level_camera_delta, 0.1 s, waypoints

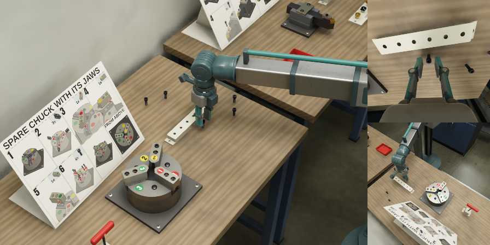R 56 1348 1323, 0 100 0, 69 0 72, 28. Base. Camera 1390, 0 72 70, 100 1 0

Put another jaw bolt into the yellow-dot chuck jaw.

R501501500500500500472 B500500500
